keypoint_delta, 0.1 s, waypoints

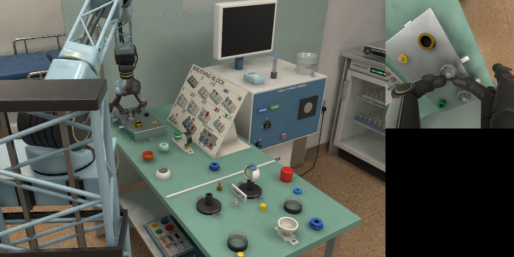R -286 712 1585, 1 100 2, -100 1 6, 11, tips 0 -19 158, 30 103 172, 0 15 161, -30 105 172. Base. Camera 790, 0 45 89, 100 0 0

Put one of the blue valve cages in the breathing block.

R501485501502501498493500499t500499500i500519487m500502500r500515490 B500500500
